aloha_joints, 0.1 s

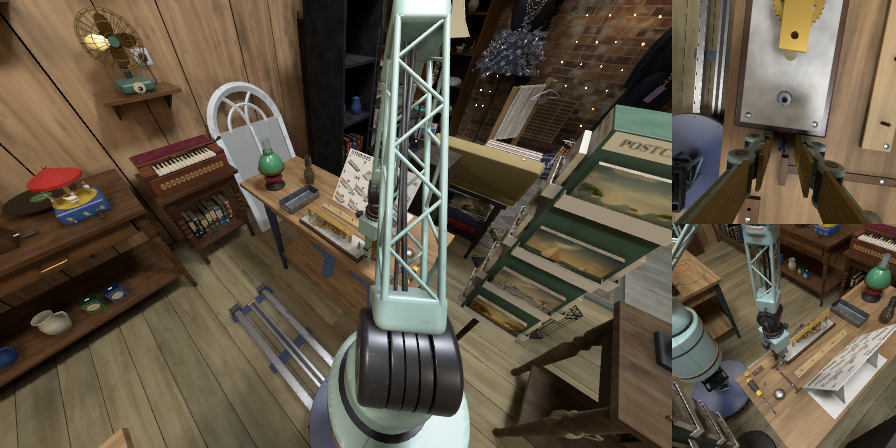R joints 53 46 138 2 -4 -55, 333 -407 804, 0 0 -100, -1 -100 0, 31. Torso joints 165. Base. Camera 35 150 1598, 48 -53 -70, -74 -67 0
[0.930, 0.798, 2.415, 0.030, -0.072, -0.954, 0.18, 0.165, 0.000, 0.000, 0.000]

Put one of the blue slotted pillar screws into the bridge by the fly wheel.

[0.930, 0.799, 2.416, 0.028, -0.074, -0.954, 0.00, 0.165, 0.000, 0.000, 0.000]
